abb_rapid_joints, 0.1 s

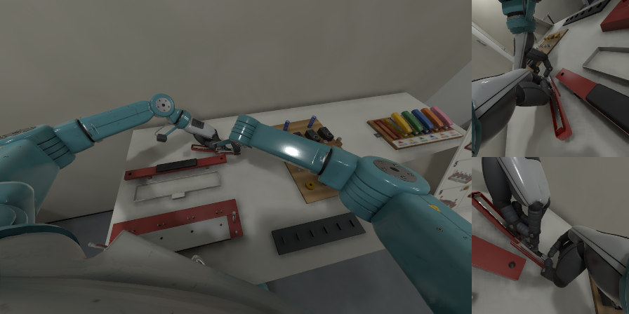R joints 80 -8 -88 70 36 -67 67, 541 151 15, -1 4 -100, 94 33 0, 0, tips 18 35 107, 19 55 108, 7 45 63. L joints 58 59 -58 94 103 -54 -53, 512 245 19, 5 -12 -99, -33 94 -13, 0, tips 27 -81 91, 22 -107 124, 6 -44 74. Torso joints 224. Base. Camera 172 24 489, 56 20 -80, 33 -94 0
T_ROB_R: MoveAbsJ [80.1,-7.9,-88.3,69.7,36.0,-67.5,67.0], vmax, fine, tool0;
T_ROB_R: g_MoveTo 0.0;
T_ROB_R: Set_thumb [17.7,34.8,106.5];
T_ROB_R: Set_index [19.0,54.8,108.3];
T_ROB_R: Set_middle [6.5,44.7,63.1];
T_ROB_L: MoveAbsJ [58.1,59.0,-57.6,94.4,102.7,-53.9,-53.4], vmax, fine, tool0;
T_ROB_L: g_MoveTo 0.0;
T_ROB_L: Set_thumb [26.5,-81.2,90.5];
T_ROB_L: Set_index [21.9,-107.1,123.7];
T_ROB_L: Set_middle [6.1,-43.6,74.3];
Set_torso [224.1];
Set_base [0.0,0.0,0.0];

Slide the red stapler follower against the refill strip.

T_ROB_R: MoveAbsJ [80.1,-7.9,-88.3,69.8,35.9,-67.6,67.0], vmax, fine, tool0;
T_ROB_R: Set_thumb [18.3,39.6,104.4];
T_ROB_R: Set_index [19.2,50.9,106.3];
T_ROB_R: Set_middle [6.5,44.8,63.1];
T_ROB_L: MoveAbsJ [58.4,58.7,-58.3,94.1,101.4,-54.4,-52.6], vmax, fine, tool0;
T_ROB_L: Set_thumb [26.5,-83.9,87.2];
T_ROB_L: Set_index [20.9,-98.1,126.2];
T_ROB_L: Set_middle [6.1,-43.5,74.4];
